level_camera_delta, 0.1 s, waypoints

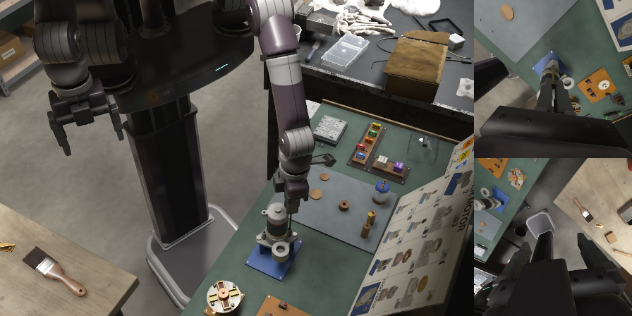R -309 645 666, 0 100 0, -93 0 -37, 94. L 100 930 706, -1 100 0, 16 0 -99, 11. Base. Camera 1119, -3 73 68, 100 4 0

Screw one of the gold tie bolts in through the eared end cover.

R501500501500498500500 L503500500500578499499 B500500500
